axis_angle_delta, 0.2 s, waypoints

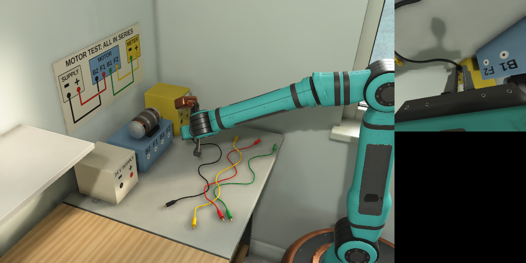R 713 -98 85, 44 -62 -65, 81 58 -1, 12. Camera 270 1042 854, 29 -80 -52, -94 -34 0

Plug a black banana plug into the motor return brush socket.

position: 1.0 3.3 0.2; rotation: 0.06 -0.02 1.00 11.5; gripper: 0.0
